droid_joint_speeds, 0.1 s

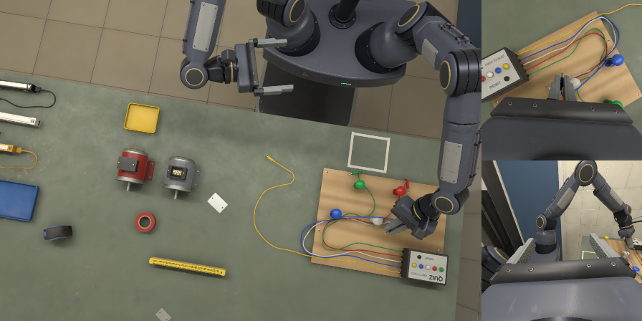R joints 26 9 5 113 47 107 47, 290 -158 1151, -30 95 -7, 95 31 5, 110. L joints -18 45 -44 86 51 40 100, 618 246 915, 43 -26 -86, -51 -86 0, 6. Torso joints 496. Base. Camera 674 -182 2056, -14 -4 -99, -21 98 -1

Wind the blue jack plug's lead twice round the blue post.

[0.00, 0.00, 0.00, -0.01, 0.00, 0.00, 0.01, 0.00, -0.39, -0.33, -0.14, 0.75, 0.07, -0.34, -0.12, 1.00, -0.002, 0.000, 0.000, 0.00]
